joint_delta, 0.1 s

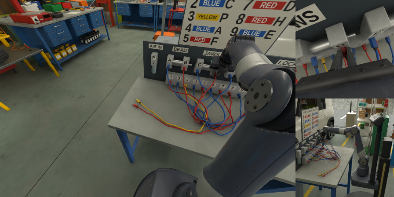R joints 3 26 65 -1 58 1, 644 -35 177, 52 -4 -85, -6 -100 1, 16. Torso joints 325. Base. Camera 18 177 531, 66 20 -73, 29 -96 0

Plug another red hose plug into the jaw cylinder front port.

R500500499500501500511 B500500500
